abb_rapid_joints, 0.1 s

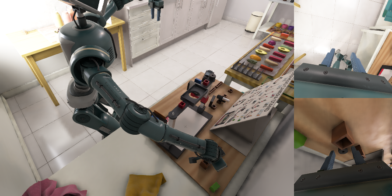R joints 83 68 -115 52 129 -38 -40, 538 -602 803, 50 6 -86, -13 99 0, 51. L joints 108 56 -84 77 95 -111 -130, 498 385 1102, 1 0 -100, 47 -88 1, 50. Torso joints 359. Base. Camera 147 -840 1544, 16 68 -71, 97 -23 0
T_ROB_R: MoveAbsJ [83.1,67.6,-115.1,52.4,129.4,-38.1,-40.2], vmax, fine, tool0;
T_ROB_R: g_MoveTo 51.4;
T_ROB_L: MoveAbsJ [107.8,55.6,-84.2,76.6,95.2,-111.4,-129.7], vmax, fine, tool0;
T_ROB_L: g_MoveTo 50.2;
Set_torso [359.3];
Set_base [0.0,0.0,0.0];

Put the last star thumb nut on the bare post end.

T_ROB_R: MoveAbsJ [80.3,65.5,-113.7,49.4,131.4,-37.6,-41.9], vmax, fine, tool0;
